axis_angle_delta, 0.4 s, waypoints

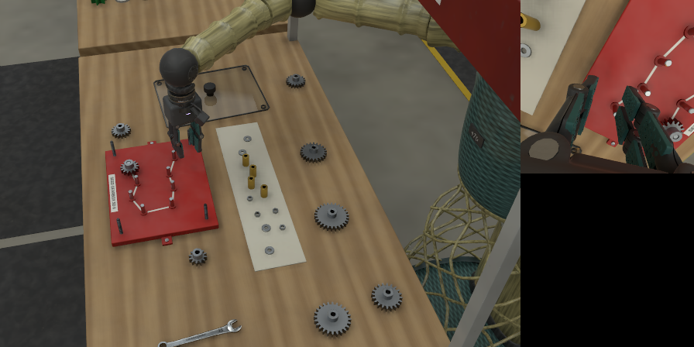R 836 -245 85, 1 0 -100, 96 27 1, 36. Base. Camera 904 878 1090, -16 -69 -71, -98 22 0

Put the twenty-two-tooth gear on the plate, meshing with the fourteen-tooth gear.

position: -14.6 0.9 0.0; rotation: 0.05 0.30 -0.95 3.8
base: 0.0 0.0 0.0
